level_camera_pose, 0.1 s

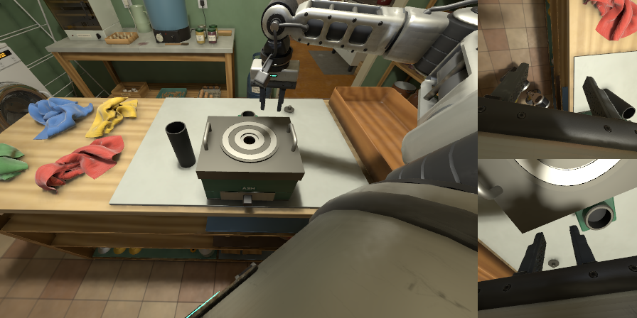R 94 285 444, 7 99 11, -97 5 23, 36. L -405 182 93, -14 97 21, 29 -16 94, 81. Base. Head -34 50. Camera 471, 0 77 64, 100 0 0
R524571361507599511403505523036 L399546273486597521529484594081 B500500500 E500500

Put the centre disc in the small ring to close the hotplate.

R530573373510598517405505531036
